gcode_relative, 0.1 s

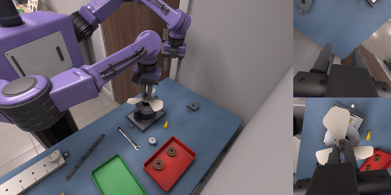R 463 131 137, 0 0 -100, 98 21 0, 15. L 505 338 156, 0 0 -100, -99 -14 0, 49. Base. Camera 646 -289 544, -29 67 -68, 91 41 1

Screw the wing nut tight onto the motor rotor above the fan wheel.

T1 G91 G1 X0.0 Y0.0 Z0.0 A-0.1 B0.0 C-12.0 S0.0
